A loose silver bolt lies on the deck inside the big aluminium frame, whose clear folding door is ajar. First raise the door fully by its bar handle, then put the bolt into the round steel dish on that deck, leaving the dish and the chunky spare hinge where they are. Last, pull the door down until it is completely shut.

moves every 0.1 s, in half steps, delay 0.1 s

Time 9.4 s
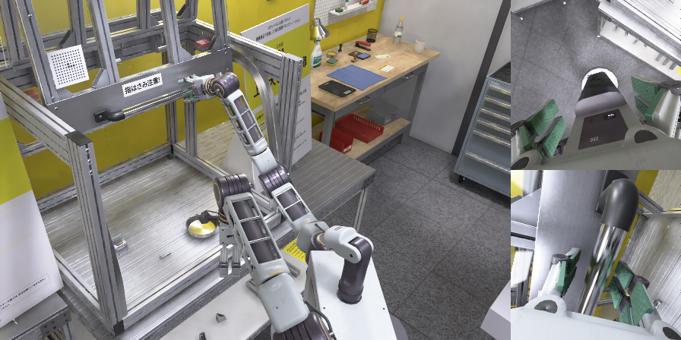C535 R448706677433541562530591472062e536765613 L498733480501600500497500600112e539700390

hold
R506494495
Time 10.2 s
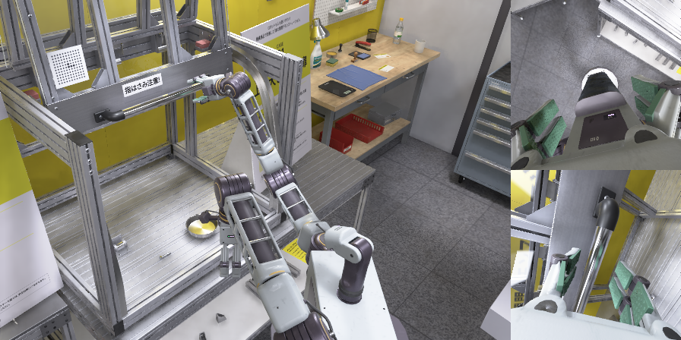C535 R460701667434541563530591472062e540766615 L499733479501600500497500600112e539700390

R519576450486500485500
R504596461484498483500
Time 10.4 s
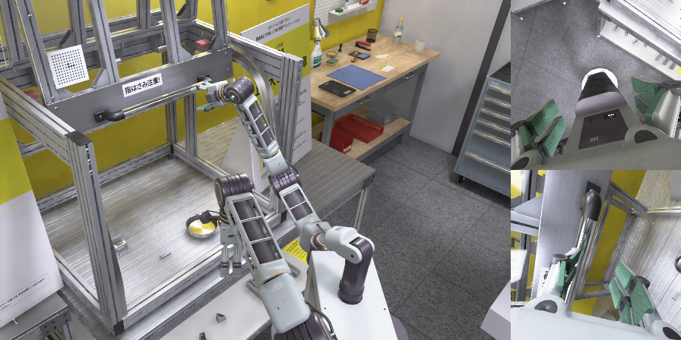C535 R463708660436547561534588468062e545769617 L499733479501600500497500600112e539700390

R500604465482498481500
R501602463482498481500
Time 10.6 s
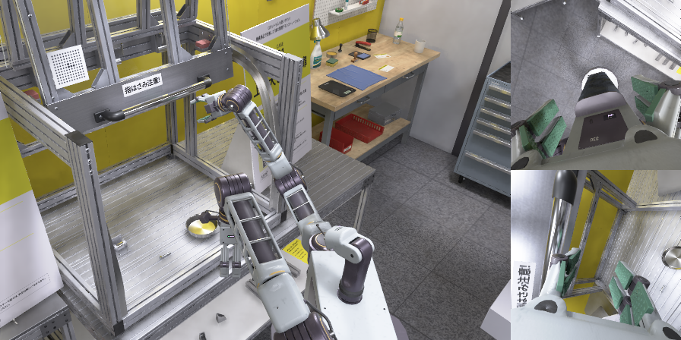C535 R462716657438552559538585464062e550772620 L499733480501600500497500600112e539700390

R503600462484498483500
R503600462484498483500
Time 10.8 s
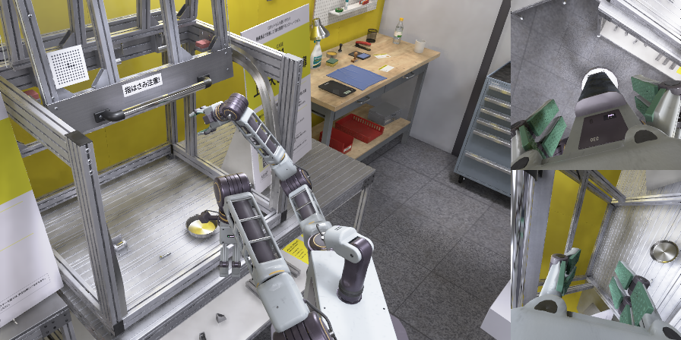C535 R462730653442561554545579459062e557773621 L498733480501600499497501600112e539700390

R503602462482498481500
R501602463482498481500
